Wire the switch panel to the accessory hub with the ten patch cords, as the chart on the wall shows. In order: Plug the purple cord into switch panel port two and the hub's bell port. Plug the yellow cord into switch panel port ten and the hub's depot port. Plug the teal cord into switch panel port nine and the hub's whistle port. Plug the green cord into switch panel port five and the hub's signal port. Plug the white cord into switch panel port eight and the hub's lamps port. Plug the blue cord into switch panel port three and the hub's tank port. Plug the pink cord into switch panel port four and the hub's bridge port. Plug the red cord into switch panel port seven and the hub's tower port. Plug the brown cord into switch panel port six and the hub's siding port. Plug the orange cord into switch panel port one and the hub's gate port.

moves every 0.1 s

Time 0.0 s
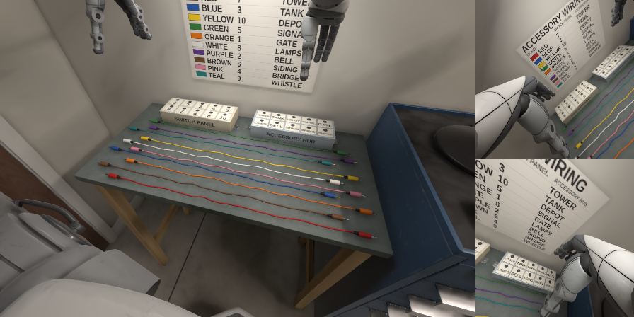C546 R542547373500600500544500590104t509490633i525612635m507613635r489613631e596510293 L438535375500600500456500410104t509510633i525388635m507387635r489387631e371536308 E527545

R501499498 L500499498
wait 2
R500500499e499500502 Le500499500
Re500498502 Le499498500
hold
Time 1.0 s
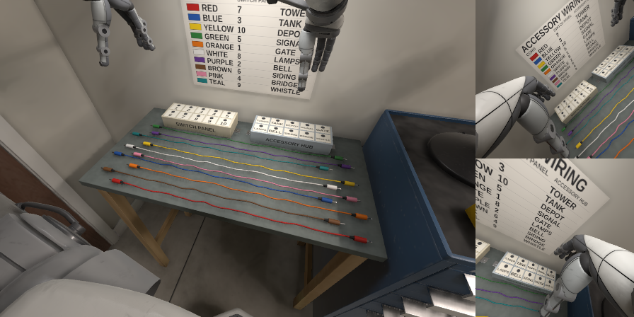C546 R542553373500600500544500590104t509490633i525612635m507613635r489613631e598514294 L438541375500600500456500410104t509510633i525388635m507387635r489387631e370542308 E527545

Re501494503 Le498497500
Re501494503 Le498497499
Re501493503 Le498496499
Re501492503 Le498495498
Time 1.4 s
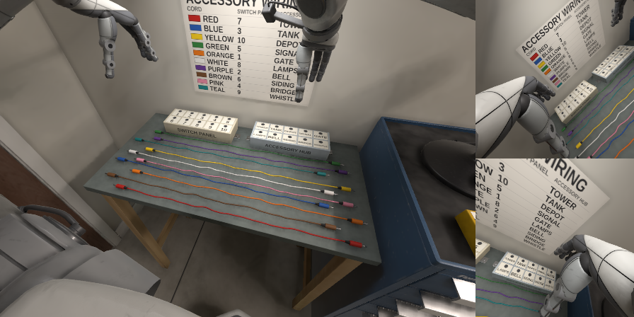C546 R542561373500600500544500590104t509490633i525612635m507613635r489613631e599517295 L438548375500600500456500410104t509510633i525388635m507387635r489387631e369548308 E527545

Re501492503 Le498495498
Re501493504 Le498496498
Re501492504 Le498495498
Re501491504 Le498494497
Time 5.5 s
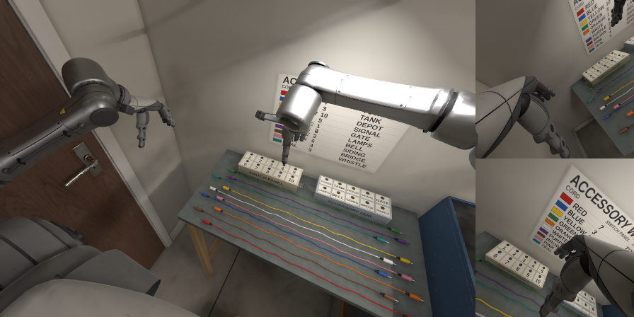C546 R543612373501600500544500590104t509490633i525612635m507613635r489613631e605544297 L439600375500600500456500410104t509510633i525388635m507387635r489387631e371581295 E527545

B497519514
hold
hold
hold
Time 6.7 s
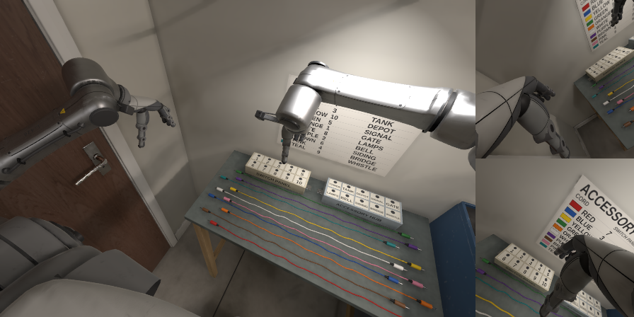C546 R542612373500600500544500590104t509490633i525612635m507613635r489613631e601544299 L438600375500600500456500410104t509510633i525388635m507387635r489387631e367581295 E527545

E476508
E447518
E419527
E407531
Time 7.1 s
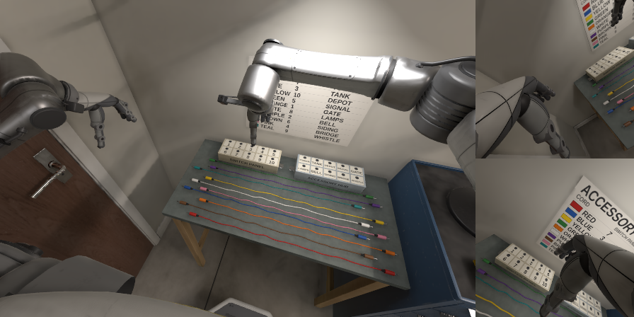C550 R509610379500600500523500597104t509490633i525612635m507613635r489613631e583543321 L407598357500600500477500403104t509510633i525388635m507387635r489387631e356580263 E514550

E417528
E446518
hold
hold
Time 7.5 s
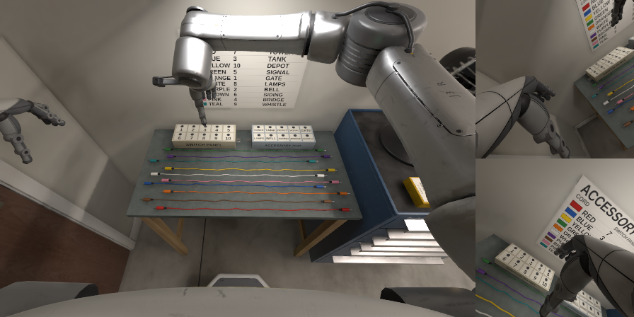C554 R474609377500600500499500600104t509490633i525612635m507613635r489613631e559541338 L380597332500600500501500400104t509510633i525388635m507387635r489387631e353578229 E500554

hold
hold
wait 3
Ri499500500m500493500r500499500
Ri496500500m499472494r499479500
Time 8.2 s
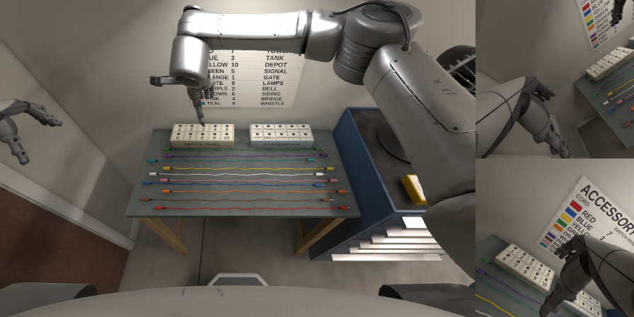C555 R473609377500600500499500600104t509490633i524612635m506608635r489612631e559541338 L379597332500600500501500400104t509510633i525388635m507387635r489387631e353578228 E500554

Ri493500500m499446474r499445485
Ri493500499m500446451r500437458
Rr501457444
Ri498502499m501489474r502485458
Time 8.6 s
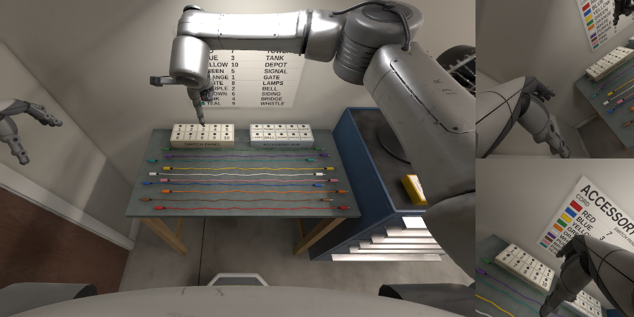C555 R473609377500600500499500600072t509490633i517608636m506548588r488543582e559541338 L379597332500600500501500400104t509510633i525388635m507387635r489387631e353578228 E500554

Rm501498491
Rm500499495r501500494
hold
R501502497499501502500
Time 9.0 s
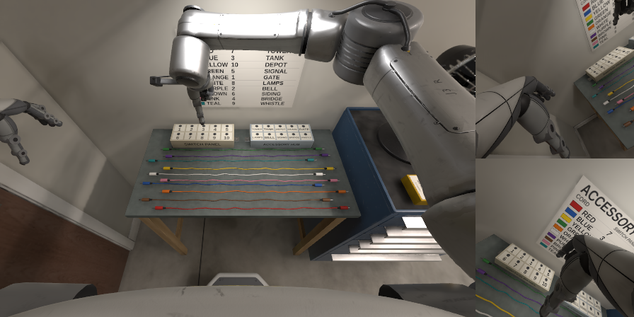C555 R473609377500600500499500600072t509490633i516609635m506547581r490543572e559541338 L379597332500600500501500400104t509510633i525388635m507387635r489387631e353578228 E500554

R500509492495502508500e507510501
R498518486490505515500e516517501
R497525479484509523500e525527499
R497527473479514530500e532533497
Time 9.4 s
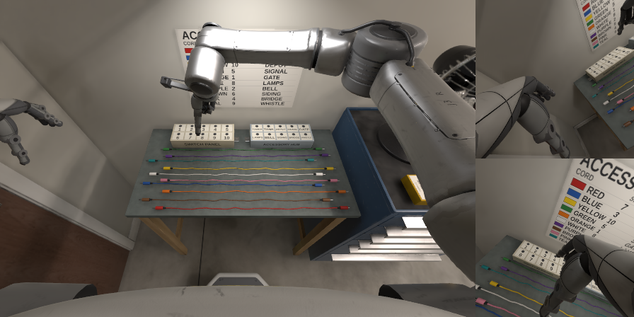C555 R470618370474595483507519598072t509490633i516610635m506547581r490543571e566548338 L380597332500600500501500400104t509510633i525388635m507387635r489387631e353578228 E500554

R496525467473519536500e540540493
R498520466467525541500e548548487
R503511469462531545500e555553479
R511502476458537547500e558554471
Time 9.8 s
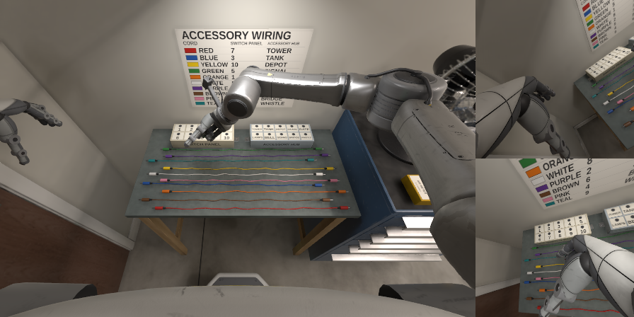C555 R467623356417547469514571569072t509490633i516610635m506547581r490543571e585566333 L379597332500600500501500400104t509510633i525388635m507387635r489387631e353578228 E500554

R522496488454542546500e557552464
R536494500452545545500e557549456
R550497510451547543500e555546450
R562503516453547540500e551540446
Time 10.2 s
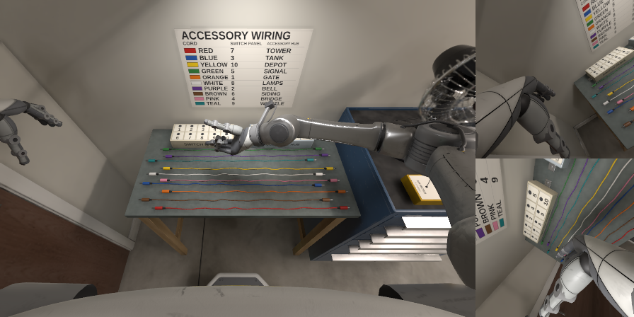C555 R479619359402487516489599510072t509490633i516610635m506547581r490543571e610585317 L379597332500600500501500400104t509510633i525388635m507387635r489387631e352578228 E500554

R572512518456546537500e545535444
R576519515460544534500e539529444
R575525509466540529500e532524447
R568526504473534523500e525518454
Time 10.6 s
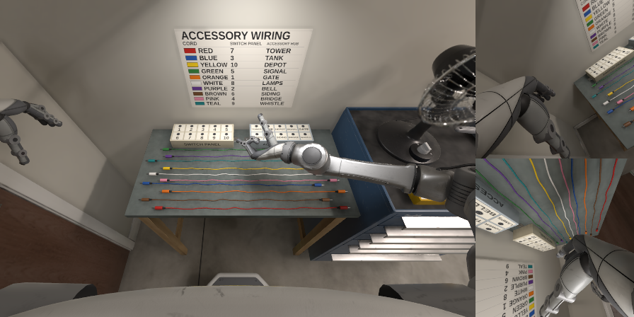C555 R516628369451482585435573478072t509490633i516610635m506547581r490543571e627594296 L379597332500600500501500400104t509510633i525388635m507387635r489387631e352578228 E500554

R558524500478529519500e519512463
R543518497485521513500e513507474
R526511497492513508500e507504485
R511505498497506504500e502503494
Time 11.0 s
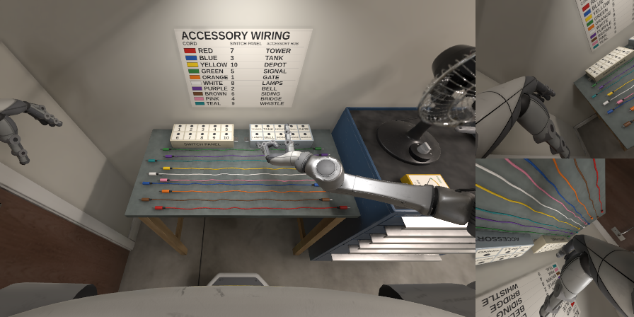C555 R532635370477494597419556484072t509490633i516610635m506547581r490543571e634597284 L379597332500600500501500400104t509510633i525388635m507387635r489387631e352578228 E500554

R503501499499502501500e500502499
Re499501500
R501499499
hold
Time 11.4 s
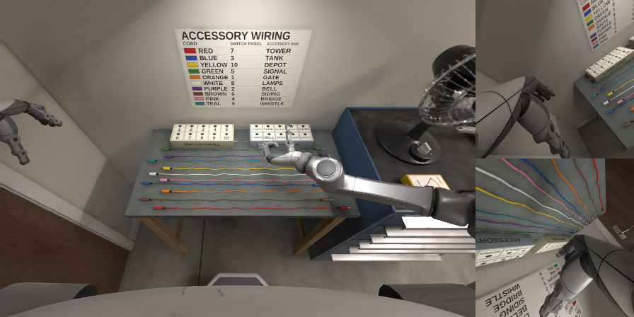C555 R533635370477494597419556485072t509490633i516610635m506547581r490543571e634597284 L379597332500600500501500400104t509510633i525388635m507387635r489387631e352578228 E500554

R501495502500503502500
R503485512500508508500
R507473524498516517500e490516499
R516463533496525525500e484524497
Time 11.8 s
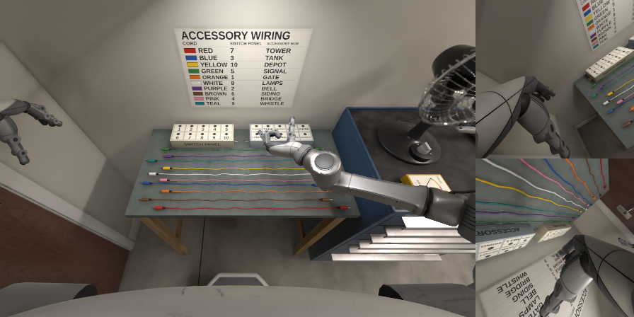C555 R535627378496495600409541498072t509490633i516610635m506547581r490543571e632600284 L379597332500600500501500400104t509510633i525388635m507387635r489387631e352578228 E500554

R530459538494533533500e479530496
R546465536490539540500e474534493
R560478527486544545500e469538490
R568497513482547547500e465539488
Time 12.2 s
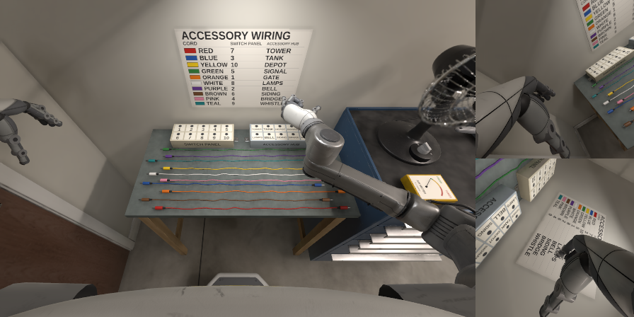C555 R555616391541520589410496543072t509490633i516610635m506547581r490543571e623613281 L379597332500600500501500400104t509510633i525388635m507387635r489387631e352578228 E500554

R568517496478546546500e463539485
R560532480475543544500e462536484
R548540467474539540500e463532484
R534542461475533535500e467526485
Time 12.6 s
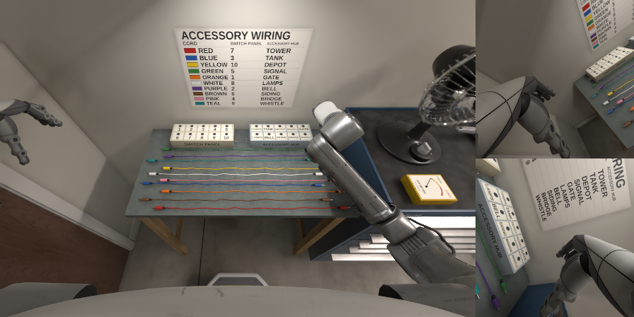C555 R581631383550578537465479591072t509490633i516610635m506547581r490543571e609628273 L379597332500600500501500400104t509510633i525388635m507387635r489387631e352578228 E500554

R520536461478526529500e472520488
R511527466482519521500e478514492
R506517476488512513500
R503507488494506506500
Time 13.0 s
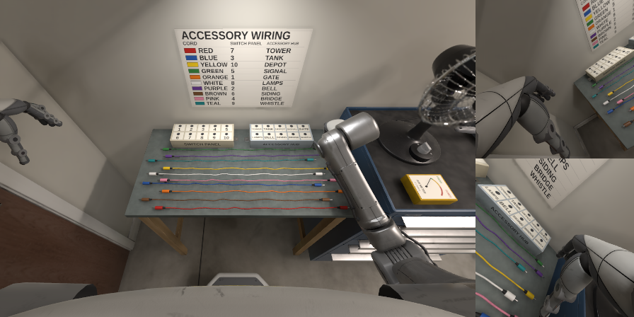C555 R585644368525597502497499600072t509490633i516610635m506547581r490543571e600634268 L379597332500600500501500400104t509510633i525388635m507387635r489387631e352578228 E500554

hold
hold
hold
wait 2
R502499498
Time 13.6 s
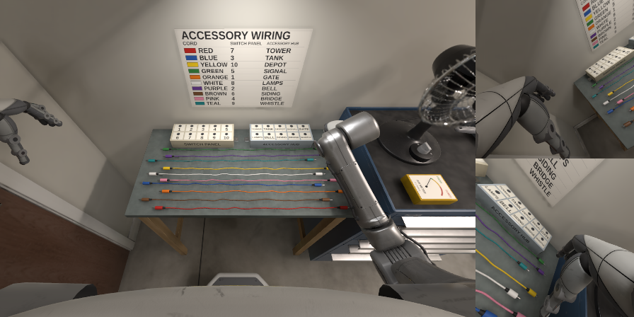C555 R585645367525597500498500600072t509490633i516610635m506547581r490543571e600634268 L379597332500600500501500400104t509510633i525388635m507387635r489387631e352578228 E500554

hold
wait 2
Li499500500m500502500
Li497500500m499521498r499511501
Li494500500m498547484r499545493
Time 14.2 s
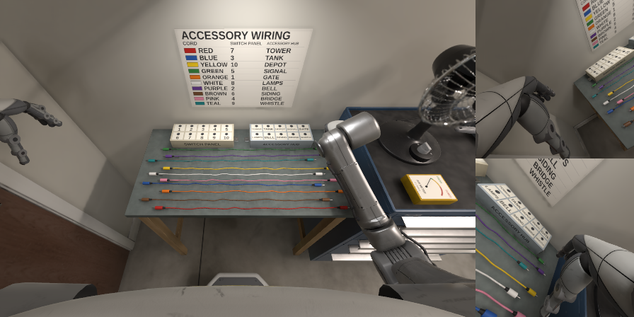C555 R586644367525597500498500600072t509490633i516610635m506547581r490543571e600634268 L379597332500600500501500400103t509510633i524387635m506394635r488389632e352578228 E500554

Li493500500m500558458r500563468
Lm501541454r501553444
Lm502517468r502524450
hold
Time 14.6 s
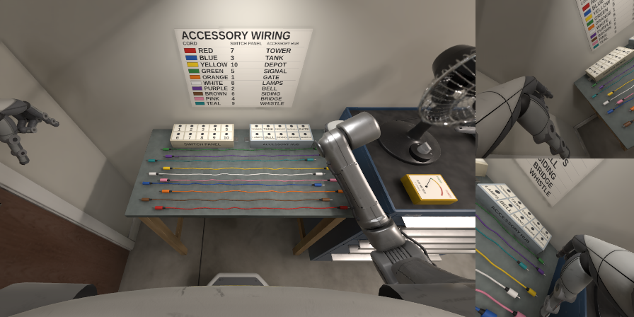C555 R586644367525597500498500600072t509490633i516610635m506547581r490543571e600634268 L379597332500600500501500400073t509510633i517389635m506453588r489457580e352578228 E500554

Lm500501493
Lm500500495
L500500499
L498504501500499500500r500499499e502507503
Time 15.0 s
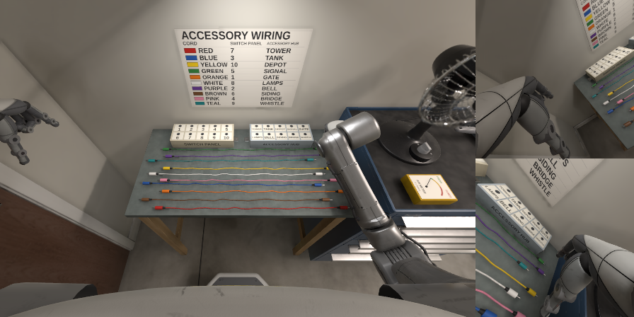C555 R586644367525597500498500600072t509490633i516610635m506547581r490543571e600634268 L379597332500600500501500400073t509510633i517389635m506453581r489457572e352578228 E500554

L495512504501497501500e506518505
L493521508501496501500e510530507
L494531511501496502500e516540511
L497539515501495503500e522548515
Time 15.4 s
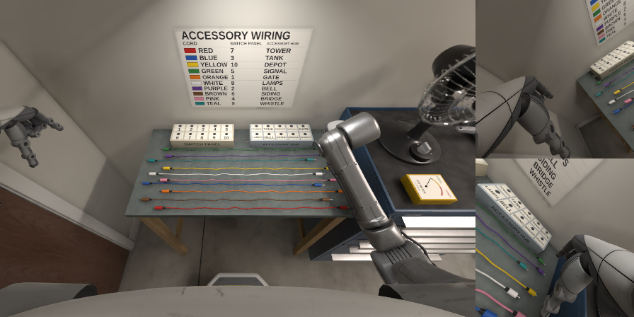C555 R586645367525597500498500600072t509490633i516610635m506547581r490543571e600634268 L376604335499600501506501400073t509510633i517389635m507453581r489456571e357590231 E500554

L505546519501495503500e530554521
L516551522500496504500e538558526
L529552524499498505500e546557532
L542549527498500506500e552553536
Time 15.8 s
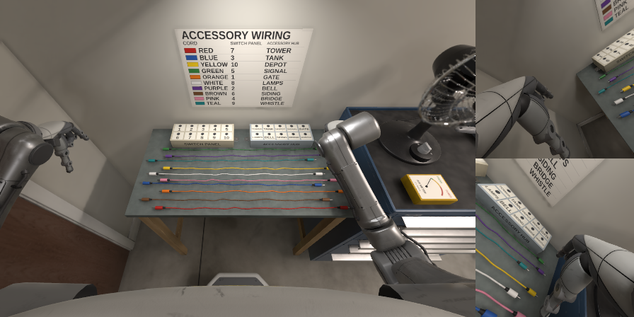C555 R586644367525597500498500600072t509490633i516610635m506547581r490543571e600634268 L381628345494600499512500401073t509510633i517389635m507453581r489456571e372614242 E500554

L554542528498501507500e557547538
L563533527499503508500e560539538
L568523525499504508500e559531536
L567514522500505507500e556523533
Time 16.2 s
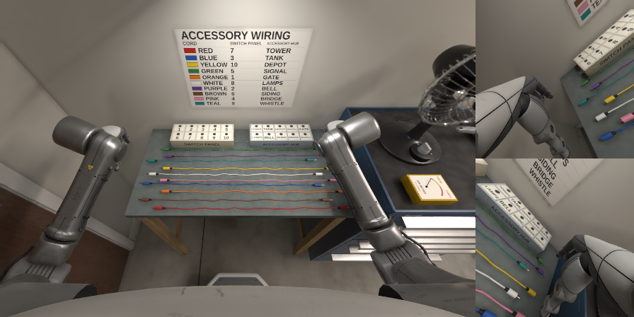C555 R586645367525597500498500600072t509490633i516610635m506547581r490543571e599634268 L405643357484599497509498400073t509510633i517389635m507453581r489456571e396631257 E500554

L560506517501505506500e549516527
L550501512501505505500e539510521
L535499508501504504500e528506515
L519499504
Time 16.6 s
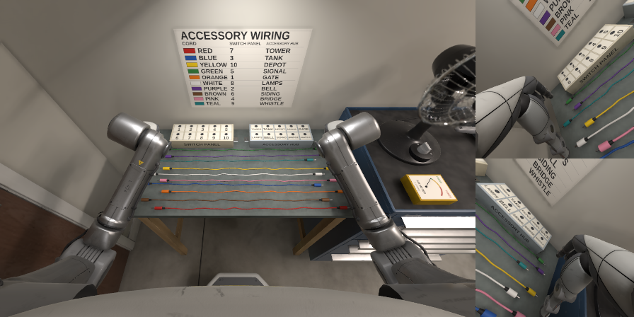C555 R585645367525597500498500600072t509490633i516610635m506547581r490543571e599634267 L425645364477597499502499400073t509510633i517389635m507453581r489456571e413636267 E500554

hold
L501499499501500500500
hold
L500499498500500500500
